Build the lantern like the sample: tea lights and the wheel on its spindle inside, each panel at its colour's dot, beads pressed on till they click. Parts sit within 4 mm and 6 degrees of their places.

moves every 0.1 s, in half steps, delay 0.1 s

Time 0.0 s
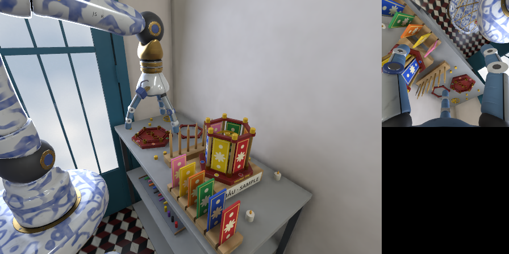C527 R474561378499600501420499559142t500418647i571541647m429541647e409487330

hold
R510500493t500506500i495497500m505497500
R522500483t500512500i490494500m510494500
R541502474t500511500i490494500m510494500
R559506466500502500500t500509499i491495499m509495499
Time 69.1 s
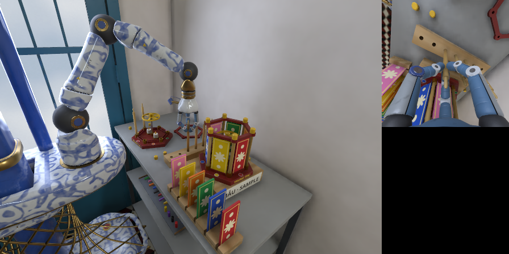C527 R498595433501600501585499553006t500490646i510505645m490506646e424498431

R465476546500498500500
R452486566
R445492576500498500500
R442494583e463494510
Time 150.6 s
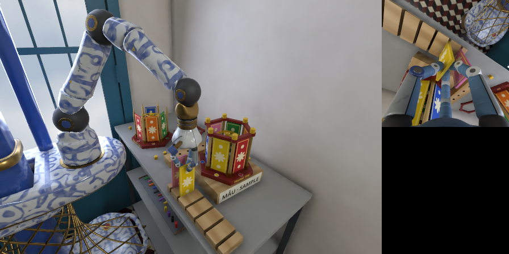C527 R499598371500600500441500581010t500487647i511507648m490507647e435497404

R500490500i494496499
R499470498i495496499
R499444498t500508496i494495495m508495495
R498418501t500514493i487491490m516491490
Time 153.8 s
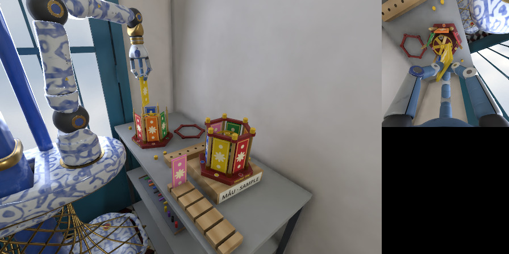C527 R441550474505600498405506530002t500488647i505504646m494505645e396486406

R452588529503496500500
R462596516
R474598509
R485596504501502502500
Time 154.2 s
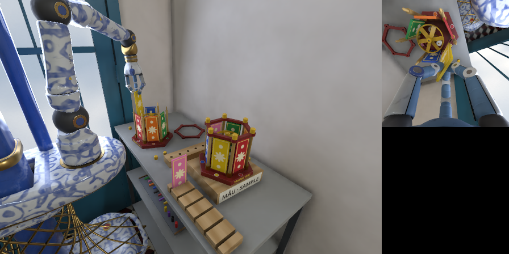C527 R429572481505600498404505527002t500488646i505504646m494505645e397486409

R493582500
R500558500500502500500
R503532498
R502512499
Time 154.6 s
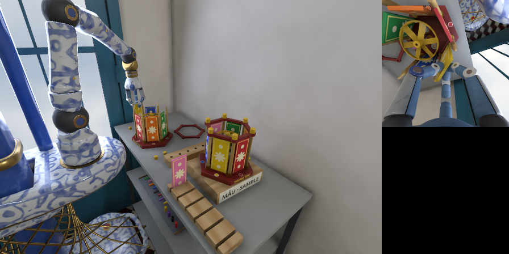C527 R428587481504600498404505528002t500488646i505504646m494505645e399487415

hold
hold
hold
R502504499498506501500t499517490i486486488
R503510500497508502500
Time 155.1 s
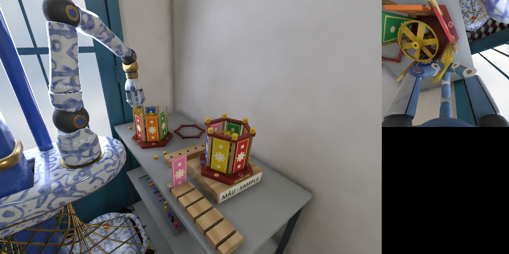C527 R428589481504600498404505529002t500488646i505504646m494505645e400487415

R503516500497506502500
R500522500
R500522500
R500520500
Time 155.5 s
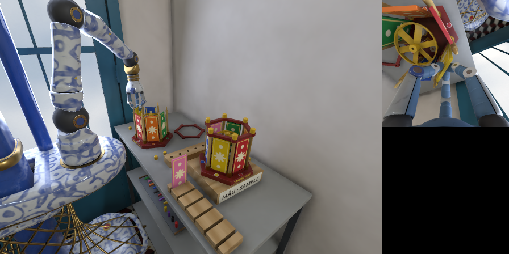C527 R428593481503600496406504533002t500488646i506504646m495505645e401488418

R500512500
hold
hold
R501502502500496500500t499516491i488487490m514490490
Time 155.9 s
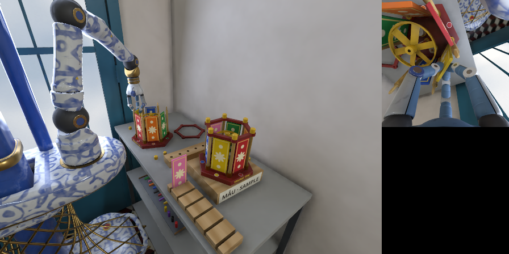C527 R428595481503600496406504533002t500488646i506504646m495505645e402488419

R503504500500492500500t499513493i491489493m512491492
R503506500500494500500t499512494i494490494m509493494
R500506500t499510495i495491496m508494495
Rt499510495i497491496m507494495
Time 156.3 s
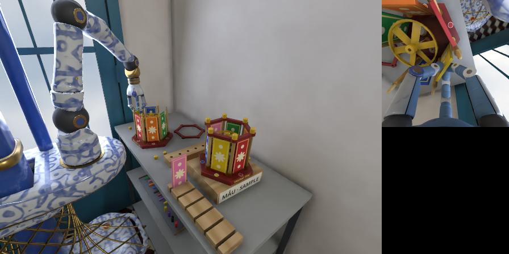C527 R428596481503600496404504529002t500488647i506504646m494505645e403489420

Rt499509495i497492496m506495496
Rt499509496i497493497
Rt499508496m505496497
Rt499506497i498495498m504497498
R500504500t500502499i499498499m501499499
Rt500499500i501500500m499500500
R500504500t500499500i501501500m499501500
R500504500t500499500i501501500m498501500
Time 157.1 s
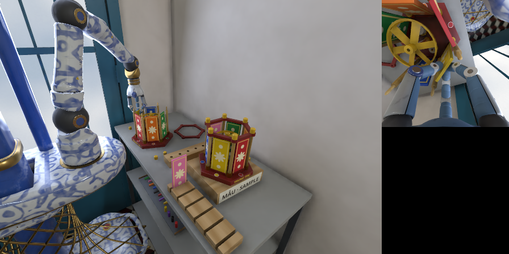C527 R428597481503600496404504529005t500486647i507505646m493505645e403489420

Rt500498500i502501500m498501500
Rt500495499i507503500m494503500
R500496497t500492500i510505500m491504501
R500488497t500495500m491504501
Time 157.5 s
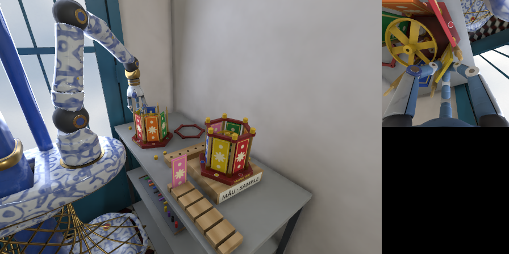C527 R428597481503600496404504529011t500483647i510507646m491507645e403489421

R500484500
R500484500
R500484500
R500480500i501500500m499500500
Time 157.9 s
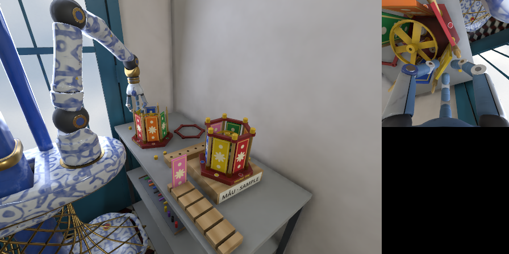C527 R428595481503600496404504529027t500478647i518511646m482511646e402488419

R502464499
R504448495t500501500
R517438472500506500500t500504498i496497498m504497498
R533434448500512500500t500501500i499499500m501499500
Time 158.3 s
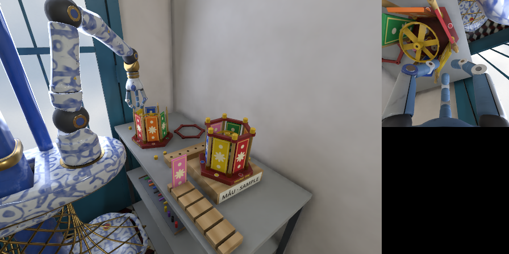C527 R429587481503600496404504529028t500478647i519511646m481511646e400487415

R545452426500516500500t500503499i497498499m503498499
R554476415500518500500t500504498i495497498m505497498
R557490410500518500500t500499501i501501501m499501501
R558498407500518500500
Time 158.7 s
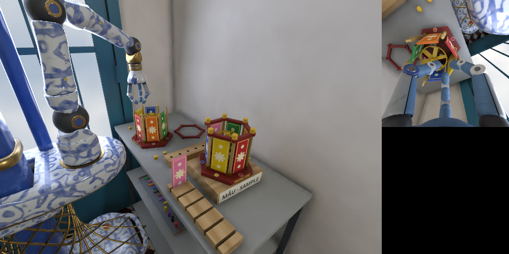C527 R438576466503600497408504540019t500482645i515508645m485508645e395486404

R558502407500518500500
R559506406500518500500t500499500e496500475
R559508408500518500500
R557510410500518500500
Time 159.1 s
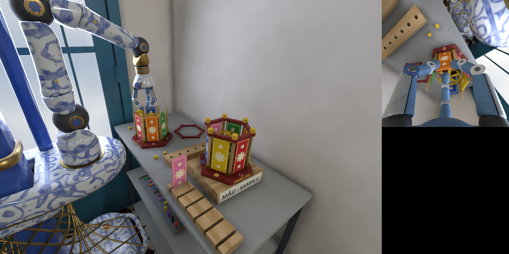C527 R451576446502600499415502552024t500480647i517510646m483510646e392486397

R556512408500518500500
R558514407500516500500
R559514406497516500500
R559516408497516500500
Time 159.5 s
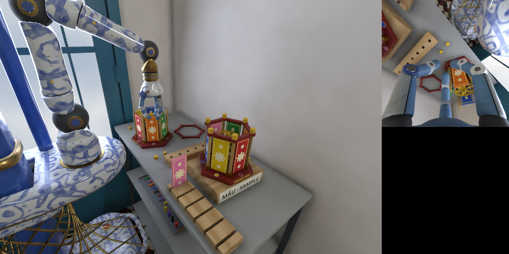C527 R462578428501600500421501562025t500479647i518510647m483510647e393486396

R557518410500516500500
R556520408500516500500
R558522407499516498500
R557524410499516498500
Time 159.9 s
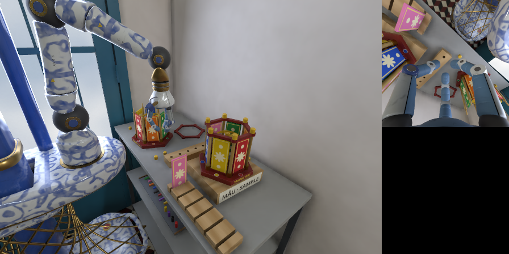C527 R476582406500600501431499572025t500479647i518510647m483510647e402486401

R554528415500514500500
R550530423500512500500
R539526438499510498500
R526520461499506498500
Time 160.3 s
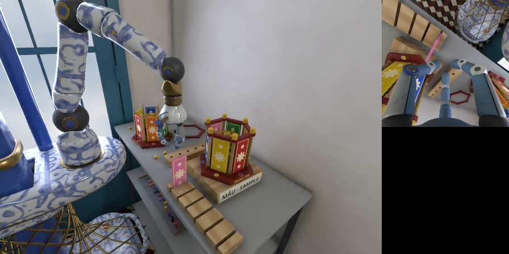C527 R488588387499600501439499579025t500479647i518510647m483510647e418489406

R513510480
hold
hold
hold
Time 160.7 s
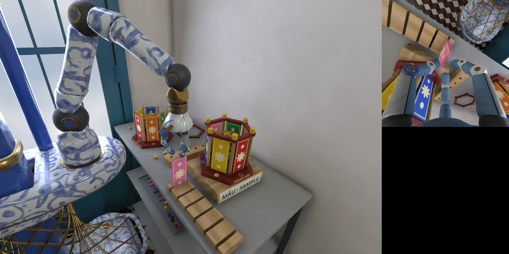C527 R491591381500600501441499581025t500479647i518510647m483510647e423491406

R500518500
R499534498
R500534500
R498528501t500503500i498499500m502499500
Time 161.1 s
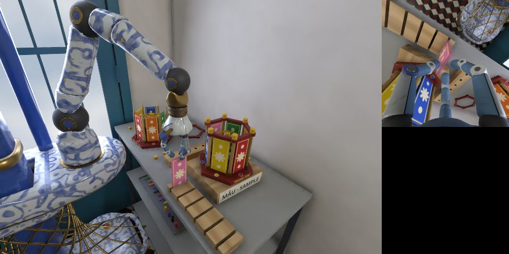C527 R491593381500600501441499581025t500479647i518510647m483510647e425492406

R500518500t500505500i496498500m504497500
Rt500505500i496497500
R500502500t500505500i496497500m504497500
Rt500505500i496497500m505498500
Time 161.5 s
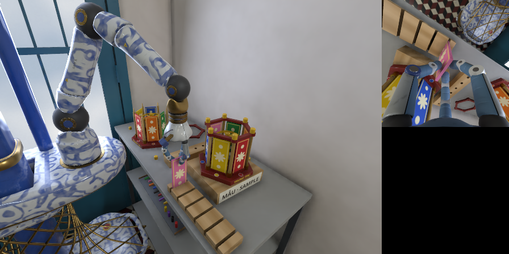C527 R491599381500600501441499581019t500483647i515509647m485509647e427493407

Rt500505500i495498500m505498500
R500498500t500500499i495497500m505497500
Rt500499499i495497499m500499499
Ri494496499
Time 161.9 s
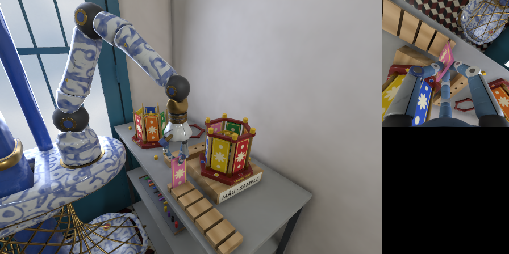C527 R491599381500600501441500581009t500487647i510507647m490507647e427493407

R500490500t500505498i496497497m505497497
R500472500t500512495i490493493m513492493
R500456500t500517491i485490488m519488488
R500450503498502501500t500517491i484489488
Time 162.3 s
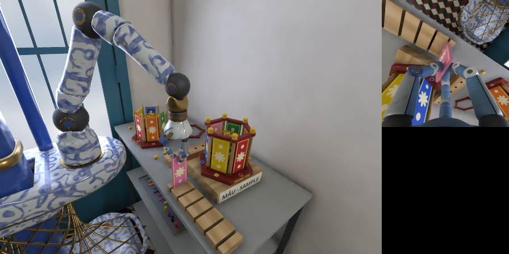C527 R491596381500600501441500581004t500487646i506505646m493505645e425492406

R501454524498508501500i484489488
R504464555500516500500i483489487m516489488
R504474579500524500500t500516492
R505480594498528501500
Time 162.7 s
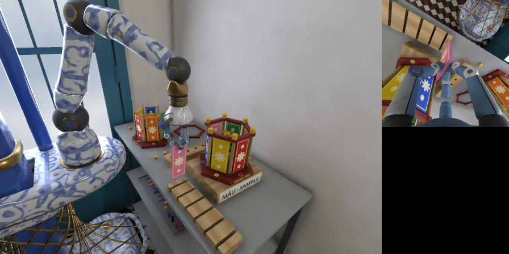C527 R491587385500600500445500583001t500488646i506504645m495504645e419490406

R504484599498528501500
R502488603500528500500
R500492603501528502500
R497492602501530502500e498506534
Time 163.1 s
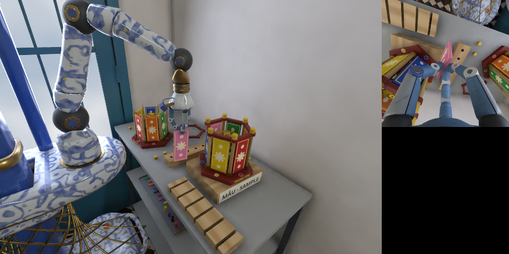C527 R492583406500600499463501593001t500488646i506504645m495504645e417490411

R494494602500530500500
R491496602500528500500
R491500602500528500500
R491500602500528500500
